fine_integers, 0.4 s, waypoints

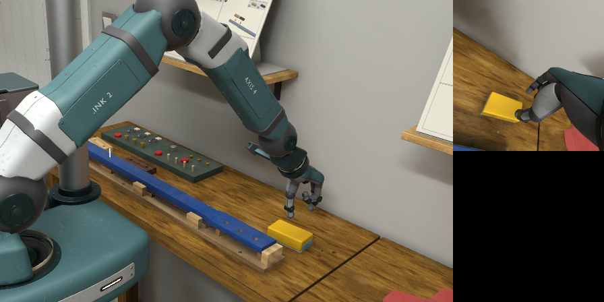R 105 635 961, -6 2 -100, 18 98 1, 28, tips 15 17 125, 15 78 126, 6 44 74. Base. Camera 722 -249 1547, -64 66 -39, 70 71 5
10528,63543,96065,-2766,-30689,-197,2835,1503,1732,12455,1523,7775,12565,606,4358,7430,0,0,0

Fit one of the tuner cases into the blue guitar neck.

11474,63718,97274,-4507,-29755,-275,1678,1489,2516,12457,1528,6782,12563,605,4357,7418,0,0,0
